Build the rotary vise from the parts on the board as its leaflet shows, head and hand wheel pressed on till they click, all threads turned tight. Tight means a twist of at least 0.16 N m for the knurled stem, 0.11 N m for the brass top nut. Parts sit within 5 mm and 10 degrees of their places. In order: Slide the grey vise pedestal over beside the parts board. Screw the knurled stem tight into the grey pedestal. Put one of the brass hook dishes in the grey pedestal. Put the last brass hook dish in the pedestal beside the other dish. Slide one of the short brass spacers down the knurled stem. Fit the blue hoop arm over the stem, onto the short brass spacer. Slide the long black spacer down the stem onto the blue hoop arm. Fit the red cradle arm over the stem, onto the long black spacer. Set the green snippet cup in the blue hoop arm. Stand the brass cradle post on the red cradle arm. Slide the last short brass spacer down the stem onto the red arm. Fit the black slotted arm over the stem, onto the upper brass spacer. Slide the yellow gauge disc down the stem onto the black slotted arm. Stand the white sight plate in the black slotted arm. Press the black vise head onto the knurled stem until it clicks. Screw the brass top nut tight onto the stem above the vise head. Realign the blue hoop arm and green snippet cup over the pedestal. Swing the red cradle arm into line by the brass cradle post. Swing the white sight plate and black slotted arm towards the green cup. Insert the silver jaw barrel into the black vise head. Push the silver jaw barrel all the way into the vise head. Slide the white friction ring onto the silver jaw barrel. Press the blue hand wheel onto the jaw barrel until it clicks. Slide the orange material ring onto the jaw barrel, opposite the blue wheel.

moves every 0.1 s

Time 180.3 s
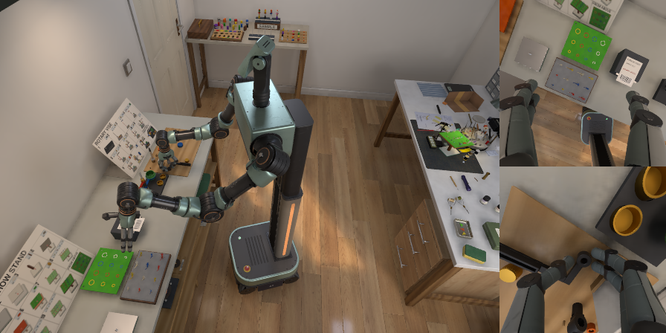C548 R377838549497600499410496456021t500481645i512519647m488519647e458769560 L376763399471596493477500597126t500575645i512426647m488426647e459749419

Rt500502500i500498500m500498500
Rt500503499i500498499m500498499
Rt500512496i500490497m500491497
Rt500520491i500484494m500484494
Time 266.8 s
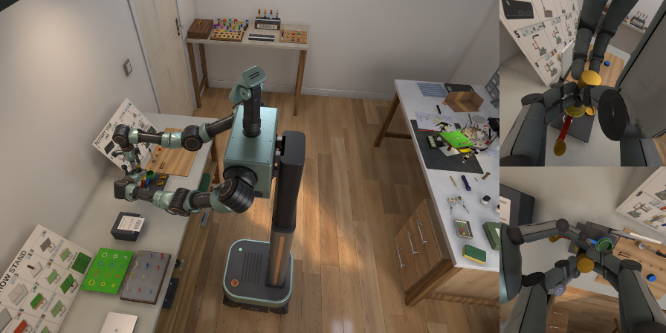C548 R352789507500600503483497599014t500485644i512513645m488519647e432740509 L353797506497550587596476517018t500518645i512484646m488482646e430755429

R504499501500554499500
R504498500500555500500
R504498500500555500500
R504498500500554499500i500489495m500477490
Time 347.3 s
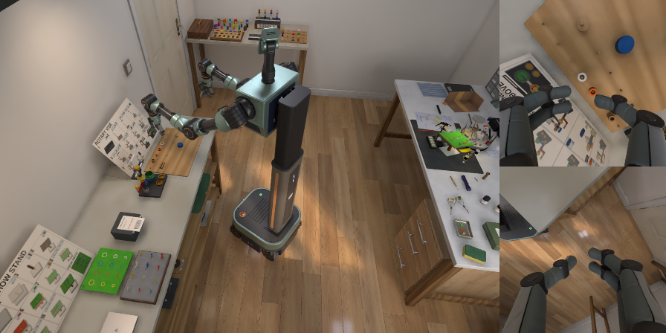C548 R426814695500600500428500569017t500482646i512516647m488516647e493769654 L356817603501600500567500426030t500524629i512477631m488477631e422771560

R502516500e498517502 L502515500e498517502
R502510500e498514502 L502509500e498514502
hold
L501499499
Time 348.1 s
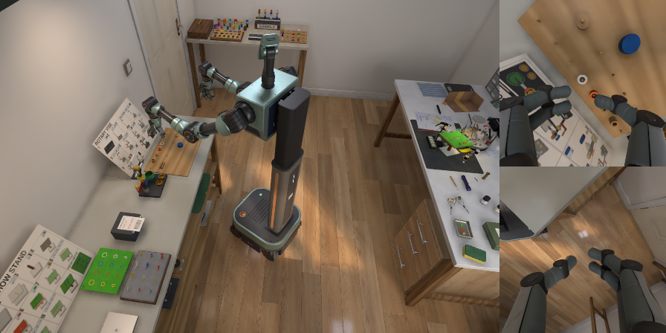C548 R426818695500600500428500569017t500482646i512516647m488516647e493775654 L356820603500600500567500426030t500524629i512477631m488477631e422778561

L501516500
L501525500
L501527500
L502524500500501501500
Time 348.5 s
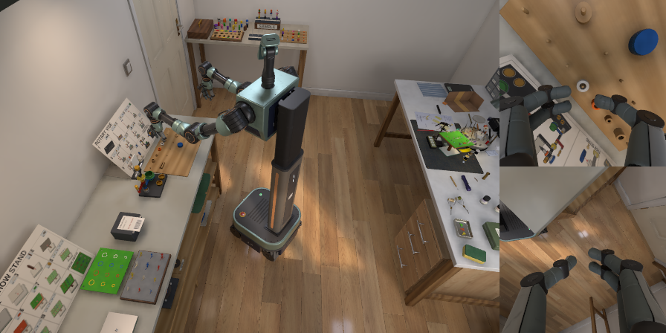C548 R426818695500600500428500569017t500482646i512516647m488516647e493775654 L356831603501600500567499426030t500524629i512477631m488477631e423779560

L501517500
L501508499
hold
hold
hold
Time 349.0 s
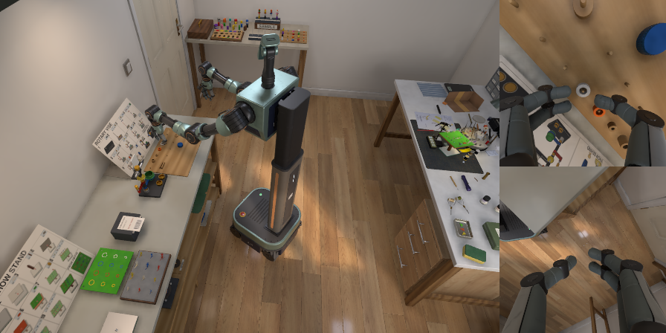C548 R426818695500600500428500569017t500482646i512516647m488516647e493775654 L356835603500600500567500426030t500524629i512477631m488477631e424780560

hold
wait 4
L500506498
L500514497500499500500
L500516498
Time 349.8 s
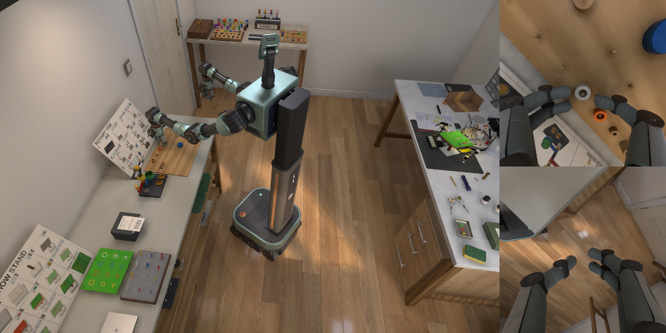C548 R426818695500600500428500569017t500482646i512516647m488516647e493775654 L356839602500600500567500426030t500524629i512477631m488477631e424780560

L501514499
L501507500
L502502500
hold
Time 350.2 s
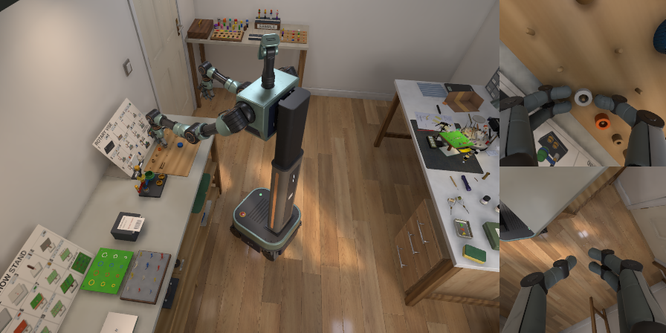C548 R426818695500600500428500569017t500482646i512516647m488516647e493775654 L355842602500600500567500426029t500524629i512477630m488478630e423779560

hold
Lt500497500i500504500m500504500
Li500505500m500505500
Lt500496500
Lt500497500i500505500m500505500
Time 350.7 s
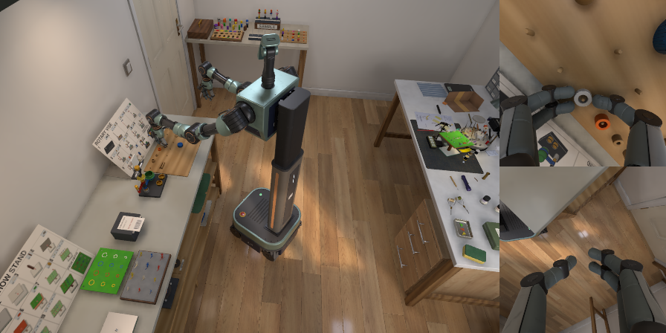C548 R426818695500600500428500569017t500482646i512516647m488516647e493775654 L355842602500600500567500426022t500521629i512482630m488482630e424779560

Lt500497500i500504500m500505500
Lt500497500i500504500
L501499499t500502500i500499500m500504500
Lt500501500i500500501m500500501
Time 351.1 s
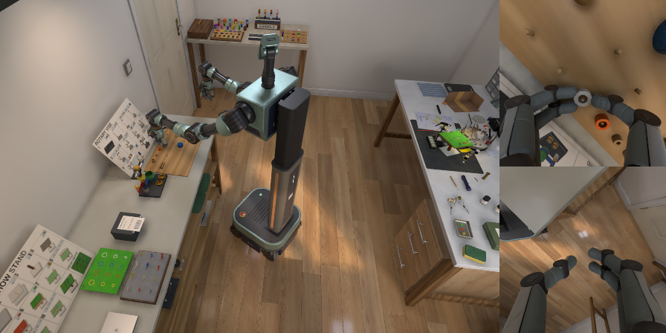C548 R426818695500600500428500569017t500482646i512516647m488516647e493775654 L355842602500600500567500426018t500520629i512484630m488486630e424779560

Lt500498499i500502499m500501499
Lt500496499
L501498499t500497499
L502489499m500501500
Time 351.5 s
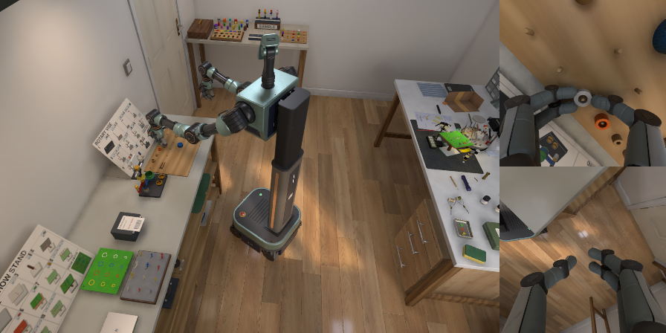C548 R426818695500600500428500569017t500482646i512516647m488516647e493775654 L355842602500600500567500426017t500519629i512484630m488486630e424779560

L503479498m500502500
L512475492
L522476484t500497499i500503499
L524480482m500502499
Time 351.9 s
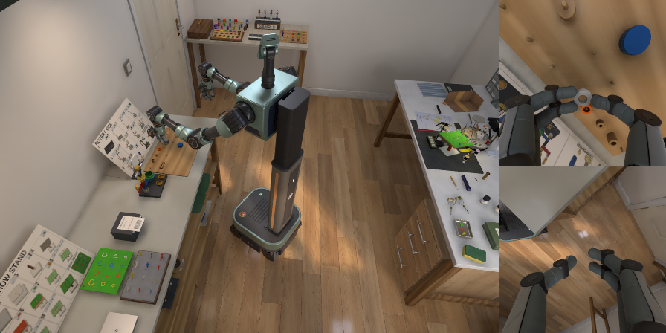C548 R426818695500600500428500569017t500482646i512516647m488516647e493775654 L361832598499600500567500426017t500519629i512484630m488486631e427786556

L521485485m500503499
L514492490t500497499
L506497496
hold
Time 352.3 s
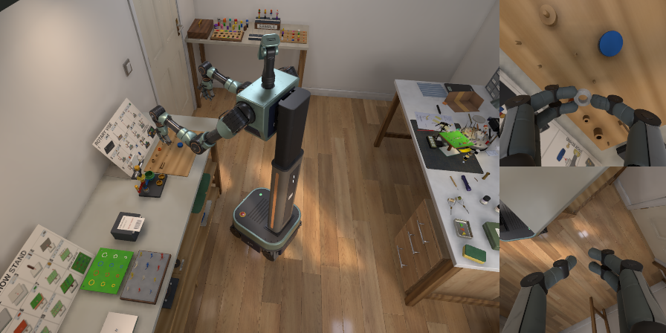C548 R426818695500600500428500569017t500482646i512516647m488516647e493775654 L366829595500600500567500426016t500519629i512484630m488486631e430791551

hold
hold
B497504500
B491514500
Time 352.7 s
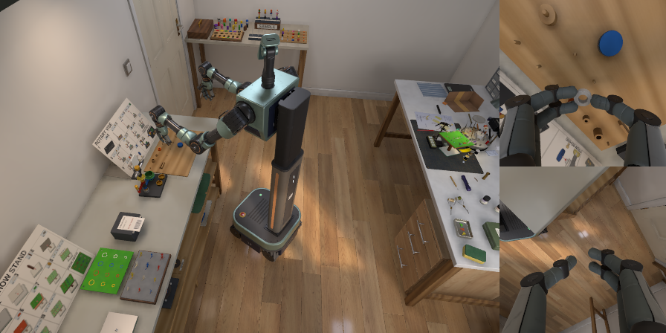C548 R426818695500600500428500569017t500482646i512516647m488516647e493775653 L366829594500600500567500426016t500519629i512484630m488486631e430790551

B484527500
B478538500
B472545500
B469550500
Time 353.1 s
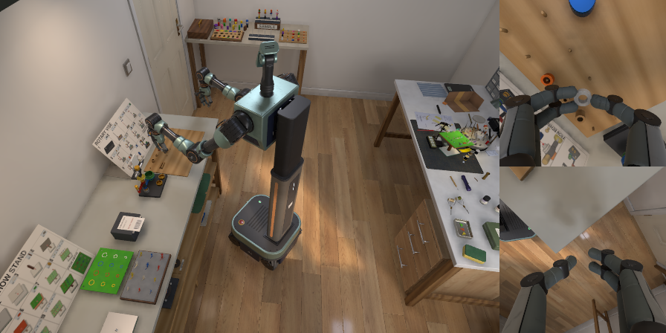C548 R423818674500600500428500569017t500482646i512516647m488516647e491775636 L363829573500600500567500426016t500519629i512484630m488486631e428791533

B468551500
B470549500
B475541500
B480533501
